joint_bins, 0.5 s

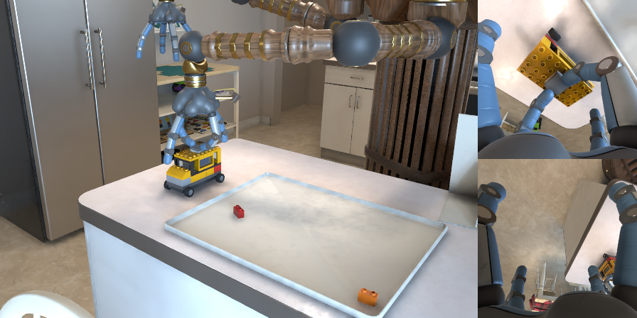R joints 51 107 -84 83 106 -98 -56, 752 -351 1233, 0 0 -100, 0 100 0, 195, tips 0 -110 179, 109 0 179, 0 109 179, -109 0 179. L joints 30 93 -94 79 94 -86 -11, 792 143 1026, -1 0 -100, -50 87 1, 25, tips 0 22 162, 115 0 177, 0 -22 162, -116 0 177. Torso joints 344. Base. Camera 1128 1309 1439, -35 -87 -35, -93 37 1

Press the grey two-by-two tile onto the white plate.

128 128 128 128 128 128 128 255 128 128 128 128 128 128 128 128 128 128 128 128 128 128 128 128 128 128 128 39 128 133 130 128 128 128 128 122 130 128 128 128 128 128 128 128
